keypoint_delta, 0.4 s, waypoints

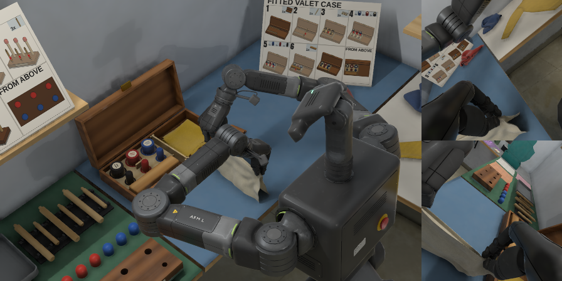R -48 1385 1434, 0 100 -1, -69 -1 -72, 0, tips 15 36 125, 24 47 125, 7 48 126, -10 43 56, -22 42 51. L 81 1385 1309, 0 100 1, -69 0 -73, 0, tips 14 -39 125, 25 -49 125, 6 -50 126, -10 -43 56, -22 -42 51. Base. Camera 1496, -3 69 72, 100 5 0

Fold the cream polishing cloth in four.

R499480498505500505499501498t504532485i495487494m497485491r500500500l500500500 L503479501496501496502501503t504467485i494515493m499516490r500500500l500500500 B500500500
